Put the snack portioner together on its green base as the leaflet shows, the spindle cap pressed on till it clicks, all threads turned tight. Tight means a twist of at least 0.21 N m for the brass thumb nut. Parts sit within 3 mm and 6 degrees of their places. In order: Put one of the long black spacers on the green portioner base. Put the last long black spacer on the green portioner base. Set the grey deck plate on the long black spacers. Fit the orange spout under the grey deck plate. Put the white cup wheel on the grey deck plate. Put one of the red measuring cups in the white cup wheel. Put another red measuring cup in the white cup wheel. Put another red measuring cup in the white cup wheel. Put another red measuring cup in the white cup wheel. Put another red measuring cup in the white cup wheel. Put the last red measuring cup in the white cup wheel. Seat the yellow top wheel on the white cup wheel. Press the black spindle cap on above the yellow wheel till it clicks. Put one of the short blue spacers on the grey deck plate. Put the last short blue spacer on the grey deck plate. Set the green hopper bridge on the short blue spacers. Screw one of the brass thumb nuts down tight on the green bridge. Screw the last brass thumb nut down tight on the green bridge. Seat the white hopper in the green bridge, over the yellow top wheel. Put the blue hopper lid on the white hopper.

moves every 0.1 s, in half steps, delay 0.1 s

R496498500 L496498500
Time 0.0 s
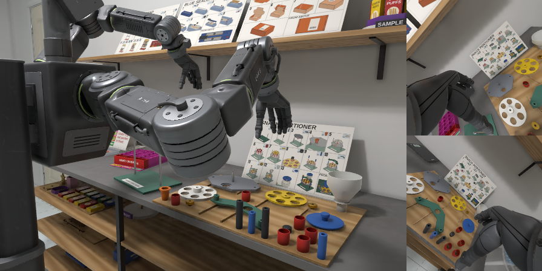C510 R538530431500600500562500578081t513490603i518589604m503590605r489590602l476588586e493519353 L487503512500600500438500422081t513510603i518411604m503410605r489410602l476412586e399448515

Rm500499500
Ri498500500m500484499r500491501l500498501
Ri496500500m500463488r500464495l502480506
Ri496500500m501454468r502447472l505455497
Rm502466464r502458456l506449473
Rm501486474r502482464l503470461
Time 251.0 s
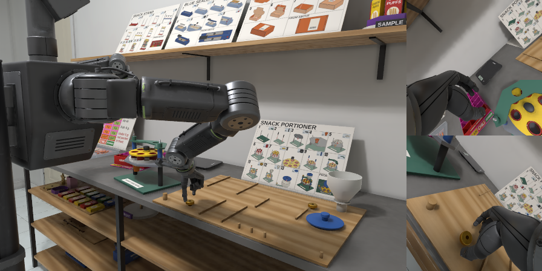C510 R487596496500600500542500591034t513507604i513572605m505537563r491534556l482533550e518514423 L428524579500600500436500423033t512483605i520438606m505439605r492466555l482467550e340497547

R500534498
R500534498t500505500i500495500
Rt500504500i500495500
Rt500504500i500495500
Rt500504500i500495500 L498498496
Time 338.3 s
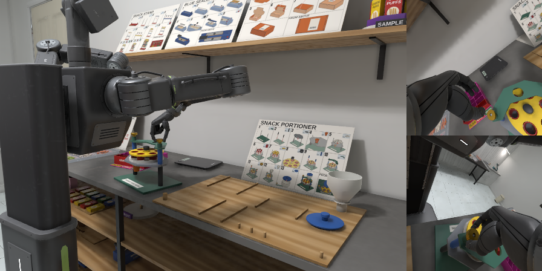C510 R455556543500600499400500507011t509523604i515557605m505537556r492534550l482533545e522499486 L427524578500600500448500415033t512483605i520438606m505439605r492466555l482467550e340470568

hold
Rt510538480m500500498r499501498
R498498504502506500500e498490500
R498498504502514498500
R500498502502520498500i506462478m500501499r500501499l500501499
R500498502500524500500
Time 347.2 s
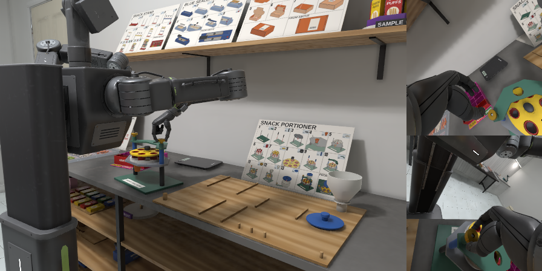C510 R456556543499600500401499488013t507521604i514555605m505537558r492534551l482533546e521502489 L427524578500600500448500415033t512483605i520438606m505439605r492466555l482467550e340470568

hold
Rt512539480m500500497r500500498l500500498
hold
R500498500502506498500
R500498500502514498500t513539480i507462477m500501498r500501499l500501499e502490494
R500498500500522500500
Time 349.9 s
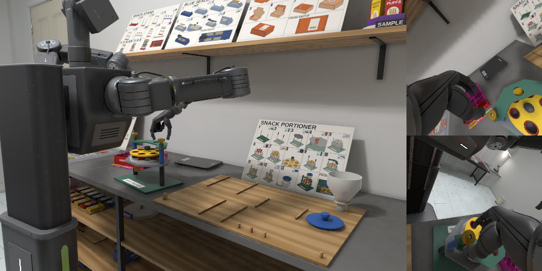C510 R456553544500600500400500504027t511512604i513566605m505537559r492535552l482533547e522500486 L427524578500600500448500415033t512483605i520438606m505439605r492466555l482467550e340470568

Rl501499502
Rm500500502r500500502
Rr500500502l500500501
Rt500498501i500504500m500500502
Rt500487501i500516498m499504512r500500503l500500502
Rt499472496i502531492m498526530r498508526l500501515
Rt500464487i504537486m498551531r497540542l497520535
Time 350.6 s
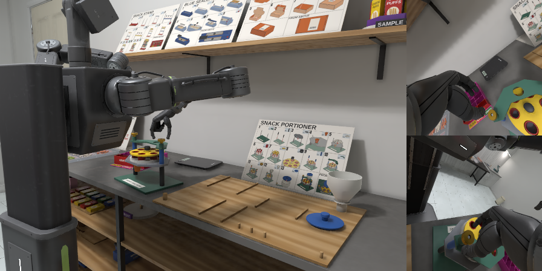C510 R456553544500600500400500504040t512505606i513576605m505538571r492534557l482532551e522500486 L427524578500600500448500415033t512483605i520438606m505439605r492466555l482467550e340470568

Rt499470485i504527488m499561516r496568530l491555531
Rt499483487i503515491m500550497r497566505l491568505
Rt501493493r502538491l495550486
Ri501502498r502515492l499522484
Rt501500500i500499501m500501500r502503498l501505494
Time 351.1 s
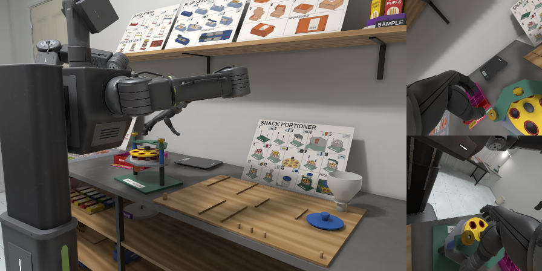C510 R456553544500600500400500504081t512469589i517610590m503609591r489607590l473601575e522500486 L427524578500600500448500415033t512483605i520438606m505439605r492466555l482467550e340470568

R512492494500506500500t500502503i500499501m500501500r500499502l502500500 L488498508500504500500
R529480485500518500500t500508506i500495504m500498502l501500500e514484461 L471496527500510500500
R555476476500532500500t500502502i500497502m500498502 L448494552500518500500
R577484467500542500500t500506504i500495503m500497501 L427492575500524500500
R593496464500546500500t500516508i500490505m500494502 L412492590500528500500
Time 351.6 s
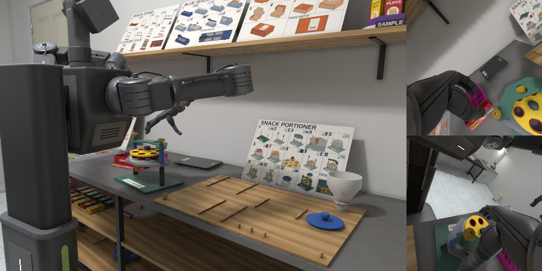C510 R464550541500600500402500519081t513474594i518606593m503608593r489608591l475602573e526498476 L420524585500600500440500420033t512483605i520438606m505439605r492466555l482467550e330477568

R601504462500548500500t500501500i500499501m500499501e526510391 L404492598500530500500
R603508462500548498500t500505503i500497502m500498502e518506393 L402492600502532500500
R602510460500548498500t500490494i500506497m500502500 L402492600502534500500
R602510460498548498500 L404494598502530500500
R602512460498548500500 L408496596502526500500e475528487
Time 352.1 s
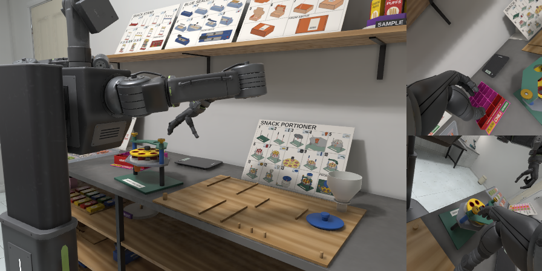C510 R486551533500600500415500552081t513475594i518605594m503606594r489608591l475602573e530500453 L399522607501600499424500436033t512483605i520438606m505439605r492466555l482467550e314493563

R602512460500550500500i500501499 L421504583502518502500
R602512460500550498500t500499500 L440514562
R602510460500550498500 L463518535
R602510460500548498500 L483512515
R602510460500548500500
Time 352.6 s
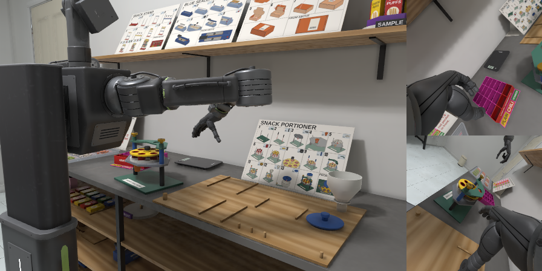C510 R506554526500600500437500577081t513473593i518606593m503607594r489608591l475602573e529505434 L388524619500600499419500442033t512483605i520438606m505439605r492466555l482467550e311496561

R602510460500548500500
R602510460498548498500 L500498498
R600510460498548498500
R601510462498550498500
R603510462500550498500
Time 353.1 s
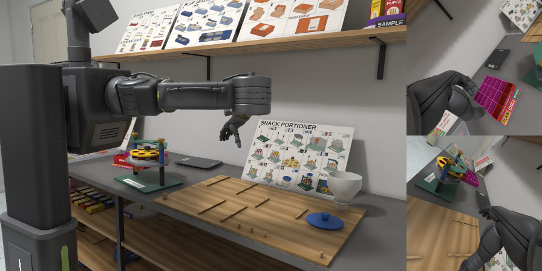C510 R528556518499600500468500595081t513472593i518606593m503607594r489608591l475602573e525509423 L387525620500600500419500442033t512483605i520438606m505439605r492466555l482467550e311496561

R603510462500550498500
R602512460500548498500
R601510462500548498500
R603510462500548498500
R601510462500550498500
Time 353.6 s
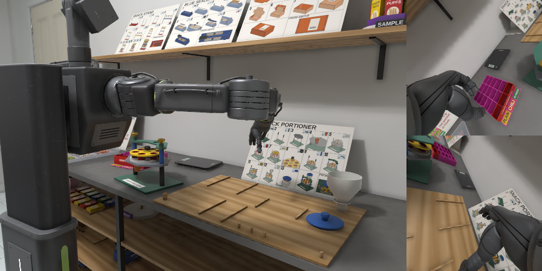C510 R553559509499600500507500600081t513472593i518606593m503607594r489608591l475602573e523510418 L387524620500600500419500442033t512483605i520438606m505439605r492466555l482467550e311496561

R601510462500550498500
R601510462500550498500
R601510462500548498500
R603510462500548498500
R603510464500548498500
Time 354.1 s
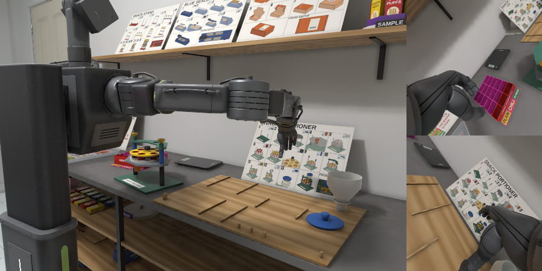C510 R572561502499600500539500592081t513472593i518606593m503607594r489608591l475602573e523510419 L387524620500600500419500442033t512483605i520438606m505439605r492466555l482467550e311496561

R601510464500550498500
R601510464500550498500e516490537 Le502498500
R601510464498550498500e516488543
R603508462498548496500e518486555
R603510462498542496500
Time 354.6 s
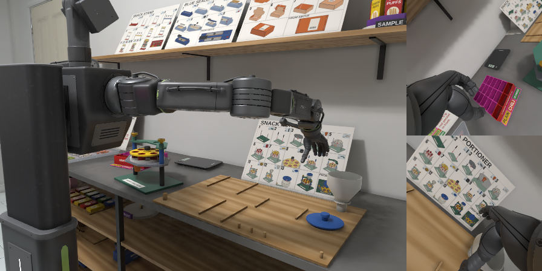C510 R594564494499600500570501572081t513472593i518606593m503607594r489608591l475602573e527509427 L387524619500600500419500442033t512483605i520438606m505439605r492466555l482467550e311496561

R605512462500532496500
R593518468500520496500
R573526475
R545524486
R522514495500500498500
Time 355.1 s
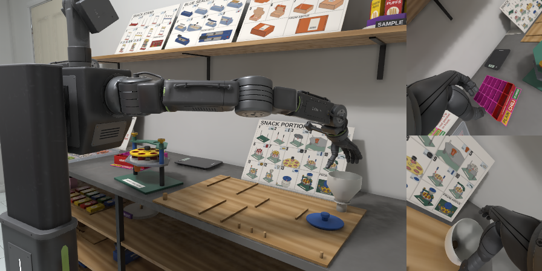C510 R615569487499600500582500557081t513472593i518606593m503607594r489608591l475602573e530511442 L388525620500600500419500442033t512483605i520438606m505439605r492466555l482467550e311496561

R506504500
hold
hold
hold
hold
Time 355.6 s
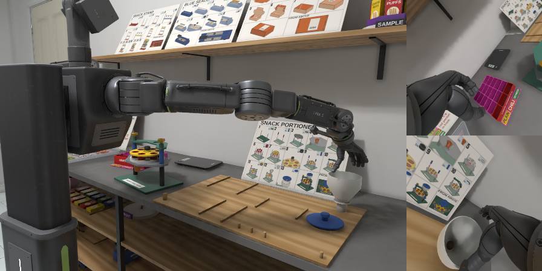C510 R616570487500600500582500558081t513472593i518606593m503607594r489608591l475602573e530512445 L387524620500600500419500442033t512483605i520438606m505439605r492466555l482467550e311496561

hold
R496498500
hold
R496496500
hold
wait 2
